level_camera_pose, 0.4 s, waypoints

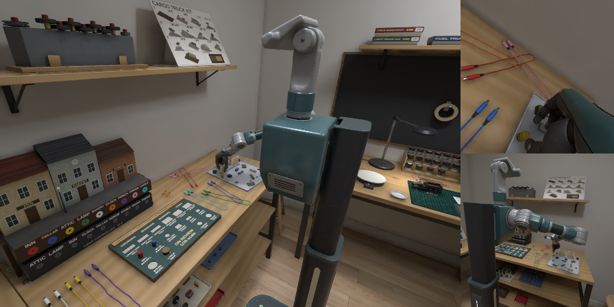R -34 612 1164, 0 100 0, -77 0 64, 15, tips 15 26 125, 15 67 126, 7 44 74, -10 40 66, -22 39 59. Base. Camera 680, 1 40 91, 100 -2 0
R491653541500600500423500564015t500500500i500500500m500500500r500500500l500500500 B500500500

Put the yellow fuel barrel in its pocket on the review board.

R492664542500600500423500564015m500499500r500500499l500500499
